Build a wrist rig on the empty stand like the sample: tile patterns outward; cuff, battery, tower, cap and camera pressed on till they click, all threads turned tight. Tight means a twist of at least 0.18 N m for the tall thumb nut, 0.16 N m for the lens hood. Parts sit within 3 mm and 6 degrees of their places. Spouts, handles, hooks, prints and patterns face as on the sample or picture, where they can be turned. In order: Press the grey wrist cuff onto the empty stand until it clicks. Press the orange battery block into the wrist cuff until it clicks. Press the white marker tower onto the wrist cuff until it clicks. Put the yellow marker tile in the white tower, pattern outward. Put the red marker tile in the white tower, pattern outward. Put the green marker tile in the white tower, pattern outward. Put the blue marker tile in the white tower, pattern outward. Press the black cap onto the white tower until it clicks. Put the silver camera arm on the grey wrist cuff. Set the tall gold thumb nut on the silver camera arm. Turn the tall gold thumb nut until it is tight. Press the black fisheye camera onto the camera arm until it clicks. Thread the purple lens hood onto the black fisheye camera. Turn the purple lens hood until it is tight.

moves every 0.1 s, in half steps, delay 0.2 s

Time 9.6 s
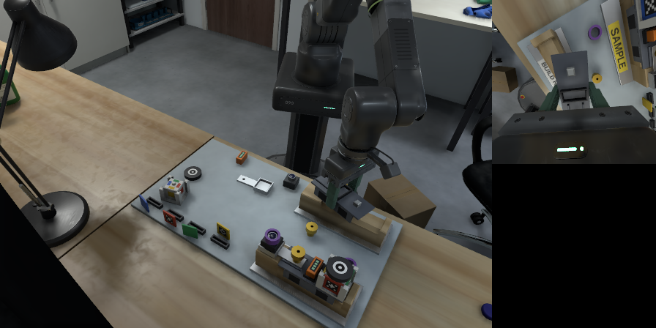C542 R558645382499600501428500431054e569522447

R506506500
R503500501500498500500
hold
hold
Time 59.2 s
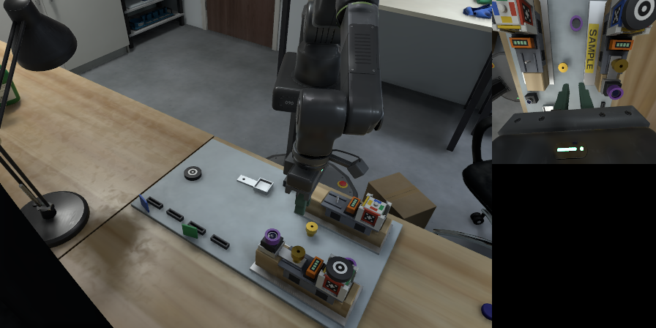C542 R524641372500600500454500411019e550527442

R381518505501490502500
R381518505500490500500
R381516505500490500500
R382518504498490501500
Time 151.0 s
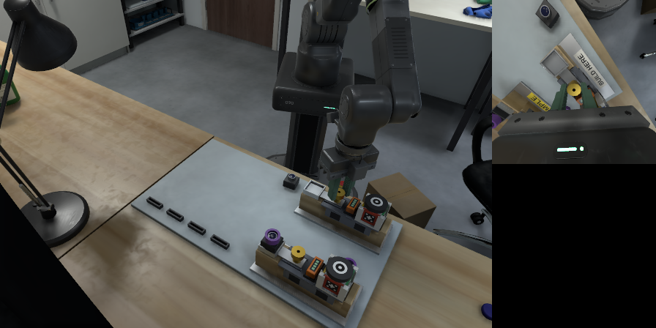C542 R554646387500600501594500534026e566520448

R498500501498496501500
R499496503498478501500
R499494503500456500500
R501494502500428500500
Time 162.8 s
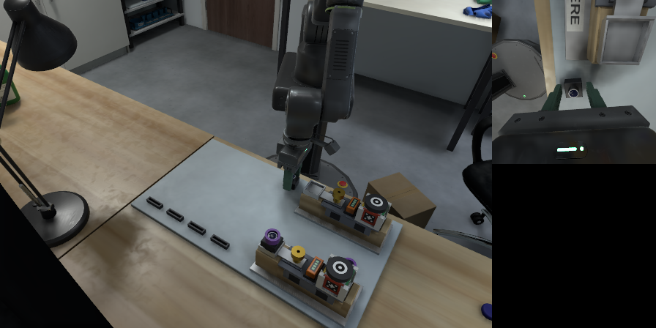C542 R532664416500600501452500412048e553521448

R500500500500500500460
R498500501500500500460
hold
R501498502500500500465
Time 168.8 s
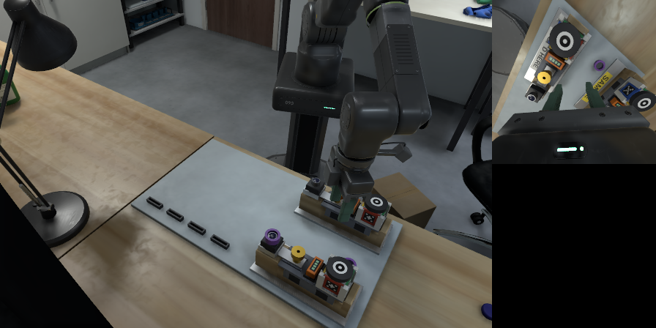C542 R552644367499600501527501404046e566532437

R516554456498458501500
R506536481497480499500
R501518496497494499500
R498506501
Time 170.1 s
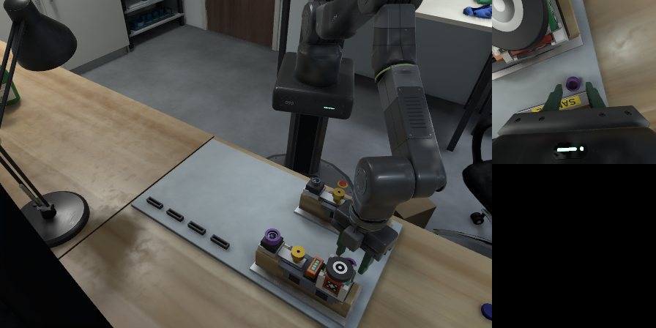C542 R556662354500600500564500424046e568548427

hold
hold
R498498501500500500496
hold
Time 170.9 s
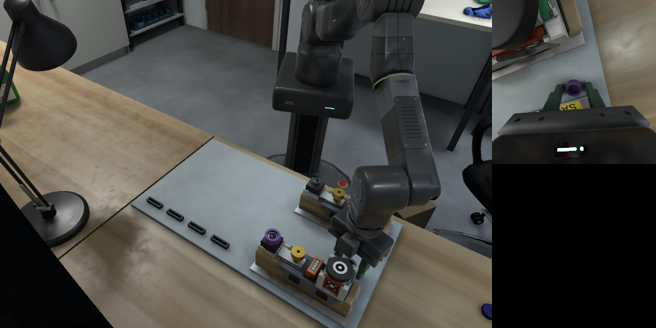C542 R556666354500600500564500424042e568550426

R499498503500500500496
R499498503
R499498503500500500496
hold
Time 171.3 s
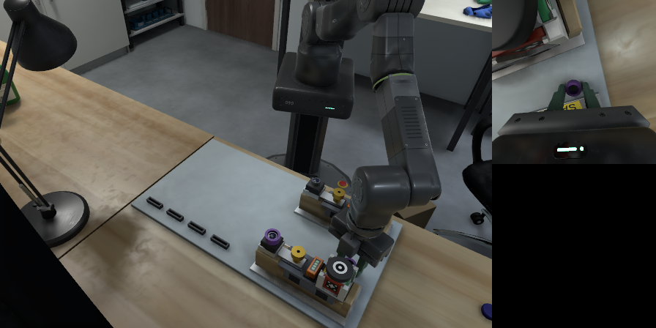C542 R556666354500600500564501423034e568550426

R501498502500500500496
hold
hold
hold
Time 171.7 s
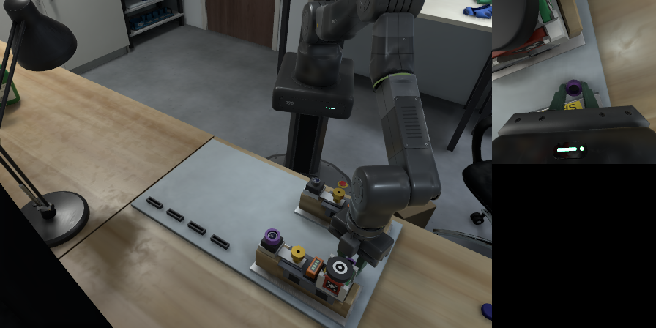C542 R556666354500600501564501423030e568550426

R498488501
R499474503
R498452505
R498438511500496500500
R490430531500486500500
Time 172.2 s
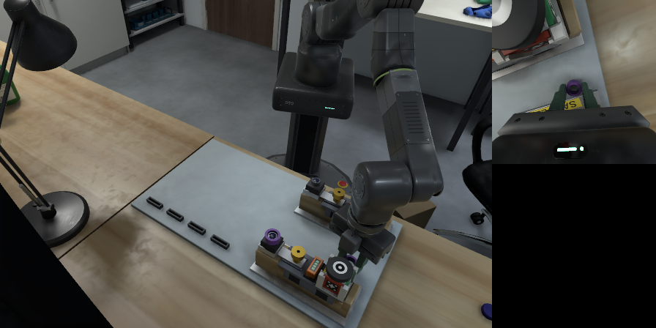C542 R556662354500600500564501423030e568548427

R481432554500474500500
R472436580500464500500
R467442597500456500500
R464450607500452500500
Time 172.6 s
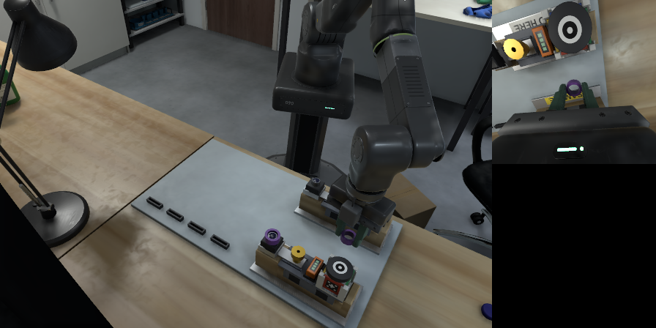C542 R553648362500600500574500433030e567536434

R463458609502450499500
R467476601502454499500
R470492587502460499500
R481504560502472499500
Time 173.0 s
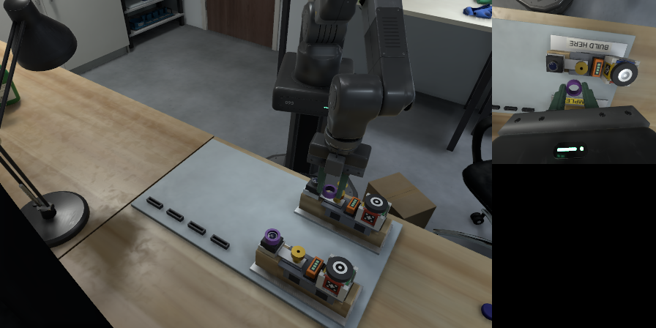C542 R546638384500600500593500464030e562519450

R490508531500486500500
R496506512
R499502504500498500500
R501498502
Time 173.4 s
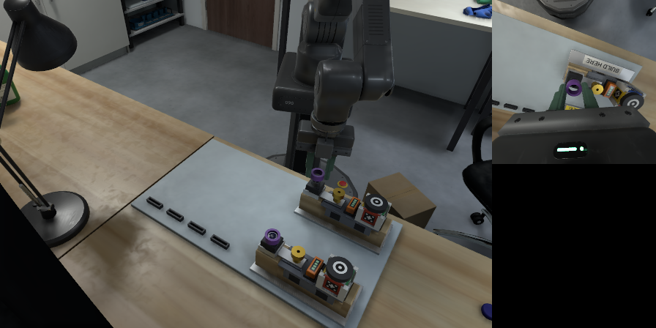C542 R542639395500600500598500480030e560513456

hold
hold
R501504502
R500510500
R500512500
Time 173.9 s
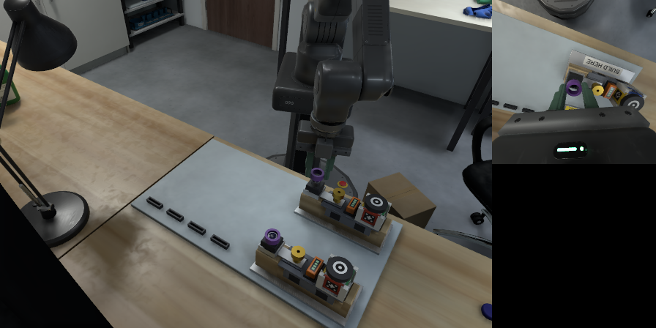C542 R542639395500600500598500481030e560513456

R500510500
R501506502
hold
R499500503
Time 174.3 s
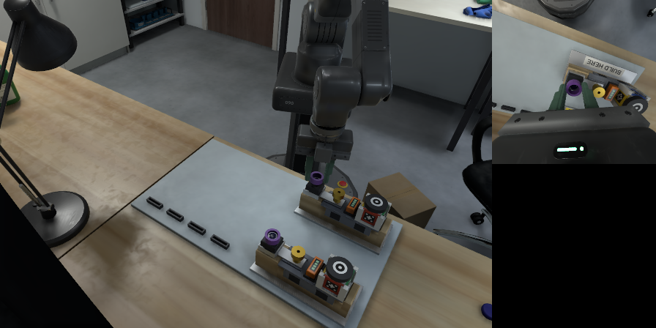C542 R542642395500600500598500481030e560514455

R498502501
R500502500
hold
R501500502
R501502502
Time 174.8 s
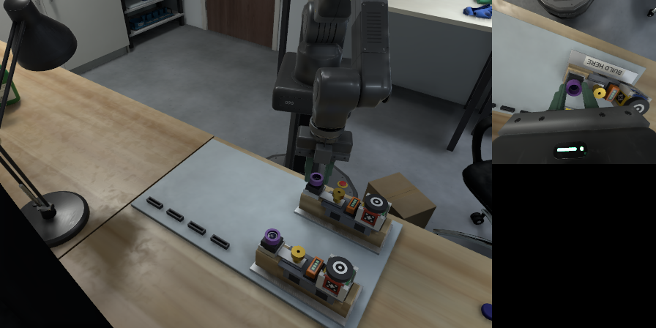C542 R542642395500600500598500481030e560515454

R501504502
R501506502
R501506502
hold
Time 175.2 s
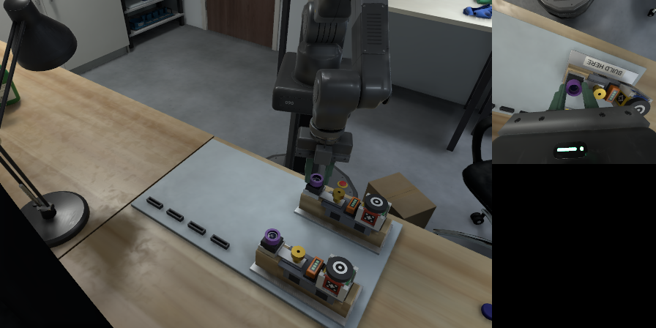C542 R542644395500600500598500481030e560515454

hold
R501502502500524500500
R501502502500552500500
R499502503500580500500
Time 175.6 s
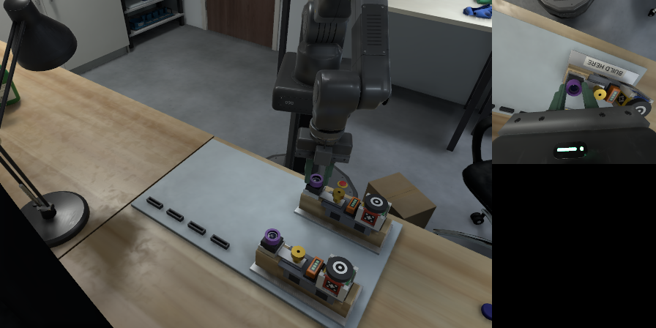C542 R542644395500600500597500474030e560515453

R499502503500602500500
R499502503500614500500
R501502502500616500500
R501502502500616500500
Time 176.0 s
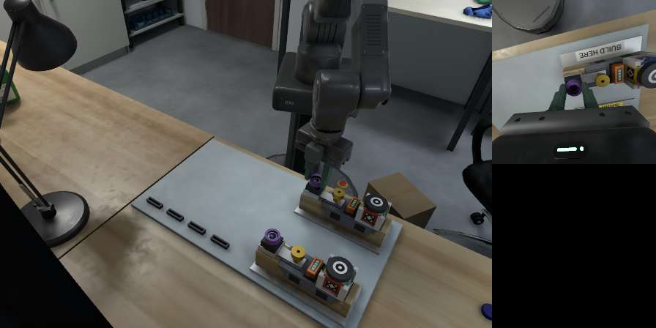C542 R542644395500600500558500418030e560515454

R501502502500616500500
R501502502500616500500
R501502502500614500500
R501502502500614500500
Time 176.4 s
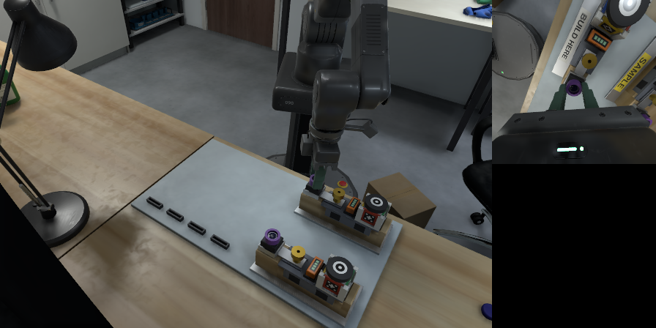C542 R542644395500600500477500403030e560515454

R501502502500616500500
R501502502500616500500
R501502502500616500500
R501502502500616500500
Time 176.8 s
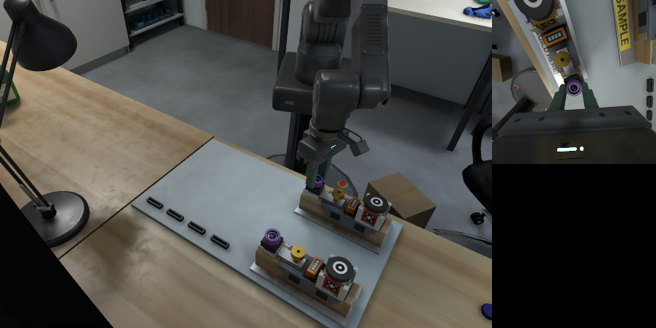C542 R542644395500600500417500444030e560515454

R501502502500616500500
R501502502500614500500
R501502502500614500500
R501502502500616500500
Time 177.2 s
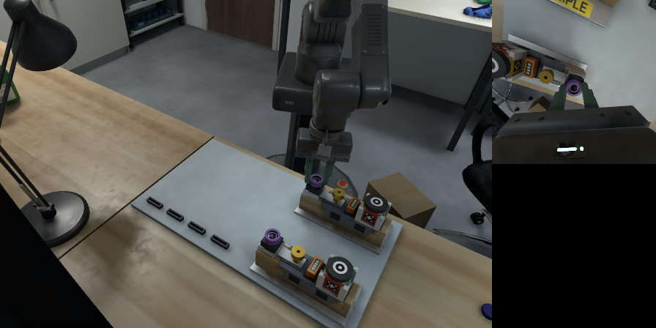C542 R542644395500600500406500535030e560515454

R500502500500616500500
R500502500500616500500
R500502500500616500500
R500502500500616500500
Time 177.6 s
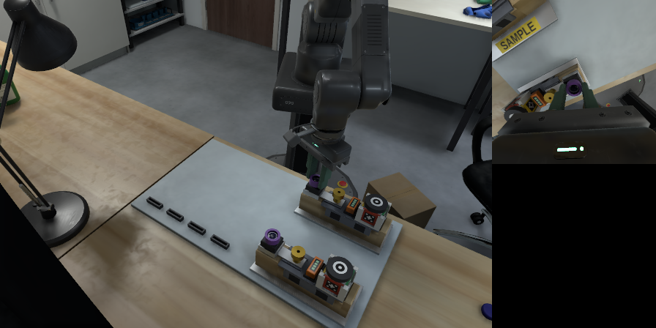C542 R542644395500600500465500594030e560515454

R500502500500616500500
R500502500500616500500
R500502500500614500500
R500502500500614500500
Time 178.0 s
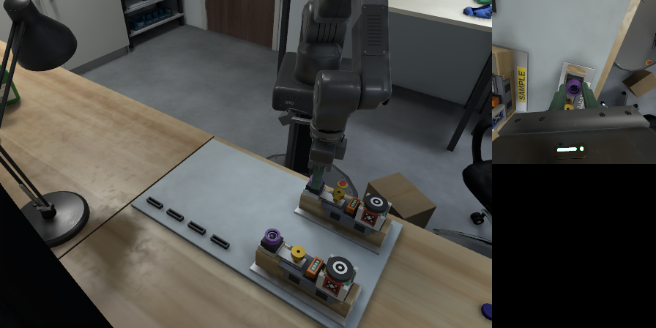C542 R542644395500600500538500593030e560515453

R500502500500612500500
R500502500500592500500
R501502502500568500500
R501502502500538500500
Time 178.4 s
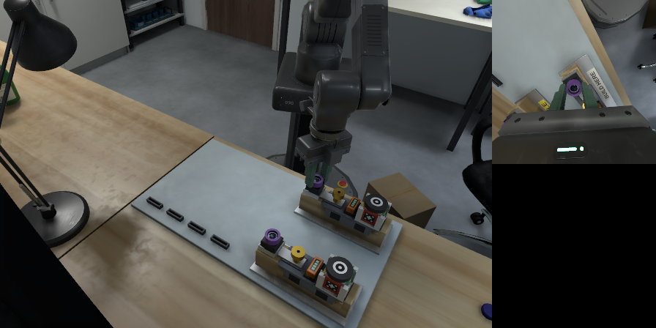C542 R542644395500600500595500530030e560515453

hold
hold
R501502502500500500510
hold
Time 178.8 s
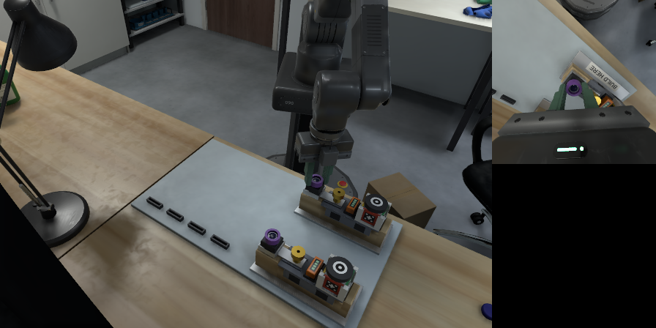C542 R542644395500600500599500514030e560515453

hold
hold
R499498503500498500500
R499496503498478501500
R501496502500452500500
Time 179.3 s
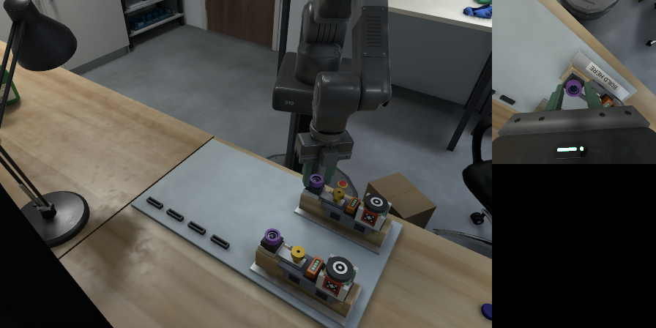C542 R542644395500600500599500514040e560516453

R501498502500420500500
R500498500500398500500
R501498502500388500500
R501498502500386500500
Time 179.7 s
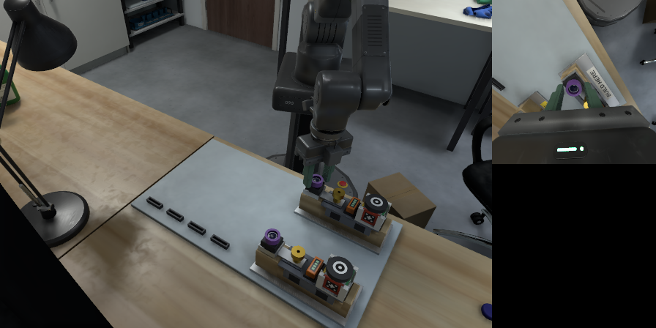C542 R542644395500600500583500555040e560515453

R499498503500386500500
R499498503500386500500
R499500503500386500500
R501500502500386500500
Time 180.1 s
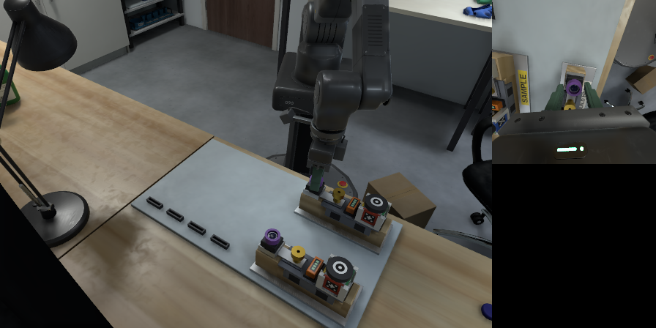C542 R542644395499600500524500597040e560515454

R501500502502388499500
R499498503502388499500
R499498503500386500500
R499498503500386500500
